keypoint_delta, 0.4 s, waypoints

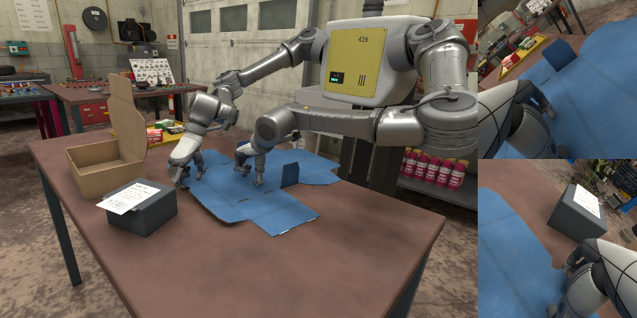R -137 375 716, 8 99 11, -60 13 -79, 28, tips 15 20 123, 16 82 124, 6 47 80, -11 43 72. L 38 377 752, -3 100 2, 55 3 -84, 28, tips 15 -20 121, 17 -81 124, 6 -47 80, -11 -44 72. Base. Camera 383, 0 38 93, 100 -1 0

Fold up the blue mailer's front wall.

R512477506502498504509500511t500500500i500498499m500500501r500501499 L500523499498500506503500498t501495504i499497503m500500500r500500500 B500500500
